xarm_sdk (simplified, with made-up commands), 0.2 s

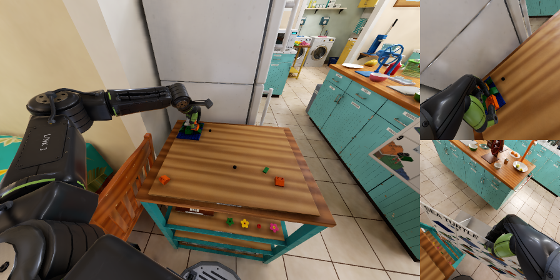R 477 -505 1289, 7 41 -91, 54 -78 -32, 0, tips 14 40 124, 19 53 126, 3 54 126, -13 52 121, -27 52 109. L 582 315 965, 0 0 -100, -99 -17 0, 11, tips 17 -29 107, 18 -64 108, 7 -45 63, -10 -43 56, -22 -42 51. Base. Head 24 41. Camera 100 33 1361, 69 30 -66, 40 -92 0
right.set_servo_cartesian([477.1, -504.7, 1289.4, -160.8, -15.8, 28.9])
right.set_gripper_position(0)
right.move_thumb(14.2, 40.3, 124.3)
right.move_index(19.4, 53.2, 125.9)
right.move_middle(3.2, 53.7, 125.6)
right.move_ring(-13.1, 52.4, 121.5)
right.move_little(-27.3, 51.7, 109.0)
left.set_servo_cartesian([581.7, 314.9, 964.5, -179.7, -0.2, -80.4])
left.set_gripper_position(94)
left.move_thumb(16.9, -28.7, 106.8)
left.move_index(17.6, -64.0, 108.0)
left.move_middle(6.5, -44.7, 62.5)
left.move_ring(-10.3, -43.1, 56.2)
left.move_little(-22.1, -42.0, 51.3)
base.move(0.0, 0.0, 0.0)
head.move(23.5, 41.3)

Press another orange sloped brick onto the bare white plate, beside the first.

right.set_servo_cartesian([476.8, -504.7, 1290.2, -160.8, -15.8, 29.0])
right.set_gripper_position(4)
right.move_thumb(17.6, 59.5, 116.5)
right.move_index(19.5, 38.8, 119.8)
right.move_middle(4.1, 51.0, 124.7)
right.move_ring(-12.8, 50.5, 120.7)
right.move_little(-27.3, 51.6, 108.9)
left.set_servo_cartesian([613.2, 352.6, 965.5, -179.3, 0.0, -77.9])
left.set_gripper_position(0)
left.move_thumb(17.3, -32.5, 105.1)
left.move_index(18.7, -58.0, 105.1)
left.move_middle(6.5, -44.7, 62.4)
left.move_ring(-10.6, -42.6, 55.7)
left.move_little(-21.7, -42.0, 51.3)
base.move(-0.1, 0.1, 0.0)
